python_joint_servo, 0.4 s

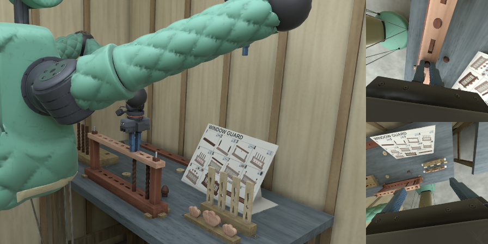R joints 126 47 -102 104 -63 98 -123, 707 -219 623, 0 0 -100, 0 -100 0, 110. L joints 104 37 -116 136 84 -69 7, 504 72 224, 0 0 -100, 100 0 0, 14. Torso joints 772. Base. Camera -320 -1099 666, 66 72 -22, 74 -67 5
right.servo_j([2.202, 0.814, -1.784, 1.817, -1.101, 1.711, -2.151])
right.gripper.move(0.110)
left.servo_j([1.813, 0.647, -2.033, 2.368, 1.471, -1.212, 0.130])
left.gripper.move(0.014)
torso.move(0.772)
base.move(0.000, 0.000, 0.000)

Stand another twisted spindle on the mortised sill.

left.servo_j([1.813, 0.648, -2.034, 2.367, 1.470, -1.212, 0.128])
left.gripper.move(0.030)
